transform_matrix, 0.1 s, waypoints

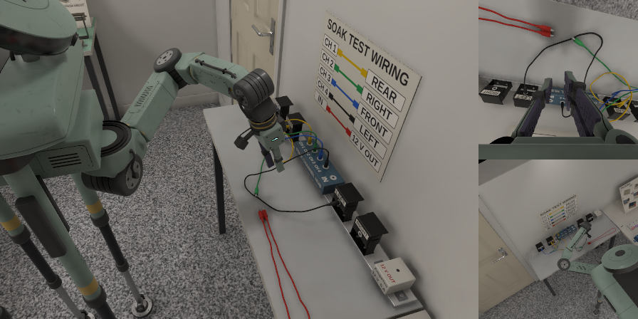R 642 -35 154, 29 1 -96, -17 98 -5, 22. Base. Camera 375 -657 756, 19 73 -66, 97 -26 -1
matrix: -0.942 -0.171 0.288 0.642 -0.177 0.984 0.005 -0.035 -0.285 -0.046 -0.958 0.154; gripper: 0.022
base: 0.000 0.000 0.000

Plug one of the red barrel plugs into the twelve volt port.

matrix: -0.750 -0.637 0.178 0.630 -0.648 0.762 0.000 -0.042 -0.136 -0.116 -0.984 0.154
